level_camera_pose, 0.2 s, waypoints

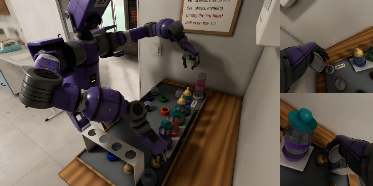R 55 537 371, 0 100 0, 76 0 -65, 4, tips 15 38 124, 24 57 126, 6 58 125, -10 40 63. L 280 333 818, 0 100 -1, -92 0 38, 24, tips 15 -28 124, 24 -66 125, 6 -66 126, -10 -40 66. Base. Camera 1477, -1 53 85, 100 2 0
R514634343500600500576500435004t500500500i500500500m500500500r500500500 L570583454500600499408500538024t500500500i500500500m500500500r500500500 B500500500

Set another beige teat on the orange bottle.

R514624343500600500576500435000t501508498i499495498m500496498r500500498 L570583455500600499408501538023m500499500
